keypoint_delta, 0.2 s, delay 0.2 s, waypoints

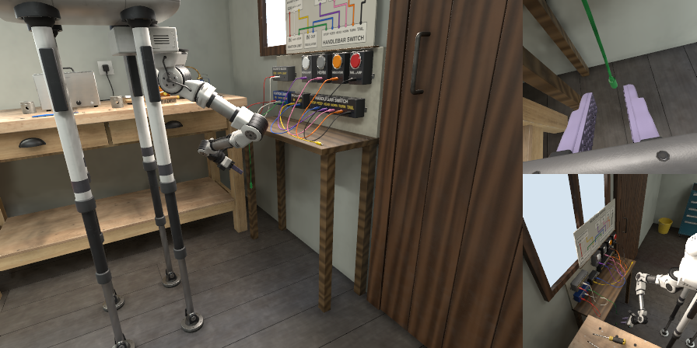R -144 526 1560, 66 67 34, 46 1 -89, 30. Base. Camera 1061, -2 33 94, 100 5 0

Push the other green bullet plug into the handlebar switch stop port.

R500514501500502498500502498 B500500500
